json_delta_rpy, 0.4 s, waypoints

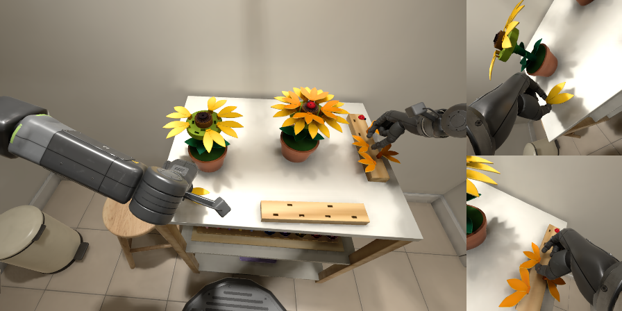R 560 -371 870, 0 29 -96, 100 1 0, 17, tips 15 24 125, 15 69 126, 7 44 74, -10 41 66, -22 39 59. L 351 154 862, 3 24 -97, -99 11 0, 1, tips 15 -35 124, 16 -59 125, 7 -44 72, -10 -40 64, -22 -39 58. Base. Head 5 49. Camera 95 6 1358, 61 5 -79, 8 -100 0

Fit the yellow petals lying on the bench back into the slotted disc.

{"right": {"position": {"x": 0.5, "y": -1.1, "z": -0.8}, "thumb": {"thumb_x": 0.2, "thumb_y": -0.1, "thumb_z": 0.0}, "index": {"index_x": -0.1, "index_y": 0.2, "index_z": 0.0}, "middle": {"middle_x": -0.1, "middle_y": 0.0, "middle_z": -0.6}, "ring": {"ring_x": 0.0, "ring_y": 0.0, "ring_z": 0.1}, "little": {"little_x": 0.3, "little_y": 0.0, "little_z": -0.6}}, "left": {"position": {"x": -33.6, "y": -140.2, "z": 79.6}, "rotation": {"roll": -1.3, "pitch": 0.1, "yaw": -7.0}, "grip": 0.00, "thumb": {"thumb_x": 0.1, "thumb_y": -2.3, "thumb_z": -0.5}, "index": {"index_x": 0.2, "index_y": 2.1, "index_z": -0.6}, "middle": {"middle_x": 0.0, "middle_y": 0.1, "middle_z": -0.2}, "ring": {"ring_x": 0.0, "ring_y": 0.0, "ring_z": -0.2}, "little": {"little_x": 0.3, "little_y": -0.1, "little_z": 0.5}}, "base": {"forward": 0.0, "left": 0.1, "turn_left": 0.0}}
